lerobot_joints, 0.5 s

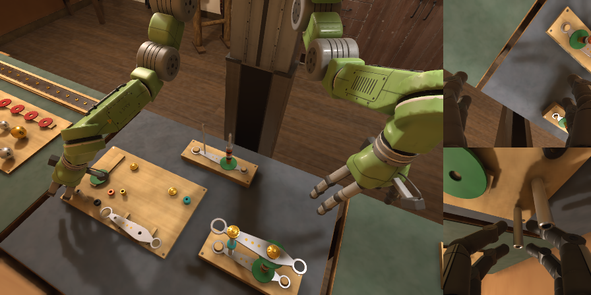R joints -2 27 3 62 120 93 131, 643 -308 915, 26 -51 -82, 90 45 0, 24, tips 18 -20 147, 18 20 147, -18 20 147, -18 -20 147. L joints 30 -21 84 55 108 162 -156, 422 394 1081, 0 0 -100, 59 -81 0, 126, tips 18 74 147, 18 -74 147, -18 -74 147, -18 74 147. Torso joints 840. Base. Camera 768 258 1540, -57 -28 -77, -45 89 1
{"right_j1.pos": -2.0, "right_j2.pos": 26.8, "right_j3.pos": 2.8, "right_j4.pos": 62.4, "right_j5.pos": 120.0, "right_j6.pos": 92.9, "right_j7.pos": 130.9, "right_grip.pos": 19, "right_thumb_x.pos": 18.1, "right_thumb_y.pos": -19.8, "right_thumb_z.pos": 147.0, "right_index_x.pos": 18.4, "right_index_y.pos": 19.8, "right_index_z.pos": 146.6, "right_middle_x.pos": -18.4, "right_middle_y.pos": 19.7, "right_middle_z.pos": 146.8, "right_ring_x.pos": -18.4, "right_ring_y.pos": -19.5, "right_ring_z.pos": 146.6, "left_j1.pos": 30.1, "left_j2.pos": -21.4, "left_j3.pos": 83.9, "left_j4.pos": 55.0, "left_j5.pos": 107.8, "left_j6.pos": 161.8, "left_j7.pos": -156.2, "left_grip.pos": 100, "left_thumb_x.pos": 18.4, "left_thumb_y.pos": 74.0, "left_thumb_z.pos": 146.6, "left_index_x.pos": 18.4, "left_index_y.pos": -74.1, "left_index_z.pos": 146.5, "left_middle_x.pos": -18.4, "left_middle_y.pos": -74.1, "left_middle_z.pos": 146.5, "left_ring_x.pos": -18.4, "left_ring_y.pos": 74.1, "left_ring_z.pos": 146.5, "t1.pos": 840.2, "forward.pos": 0.0, "left.pos": 0.0, "turn_left.pos": 0.0}

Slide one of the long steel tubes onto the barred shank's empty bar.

{"right_j1.pos": -2.1, "right_j2.pos": 26.8, "right_j3.pos": 2.8, "right_j4.pos": 62.4, "right_j5.pos": 120.0, "right_j6.pos": 93.0, "right_j7.pos": 130.9, "right_grip.pos": 4, "right_thumb_x.pos": 18.1, "right_thumb_y.pos": -8.5, "right_thumb_z.pos": 147.0, "right_index_x.pos": 18.4, "right_index_y.pos": 11.1, "right_index_z.pos": 146.6, "right_middle_x.pos": -18.4, "right_middle_y.pos": 9.8, "right_middle_z.pos": 146.9, "right_ring_x.pos": -18.4, "right_ring_y.pos": -10.8, "right_ring_z.pos": 146.7, "left_j1.pos": 30.1, "left_j2.pos": -21.4, "left_j3.pos": 83.9, "left_j4.pos": 55.0, "left_j5.pos": 107.8, "left_j6.pos": 161.8, "left_j7.pos": -156.2, "left_grip.pos": 100, "left_thumb_x.pos": 18.4, "left_thumb_y.pos": 74.0, "left_thumb_z.pos": 146.6, "left_index_x.pos": 18.4, "left_index_y.pos": -74.1, "left_index_z.pos": 146.5, "left_middle_x.pos": -18.4, "left_middle_y.pos": -74.1, "left_middle_z.pos": 146.5, "left_ring_x.pos": -18.4, "left_ring_y.pos": 74.1, "left_ring_z.pos": 146.5, "t1.pos": 840.2, "forward.pos": 0.0, "left.pos": 0.0, "turn_left.pos": 0.0}
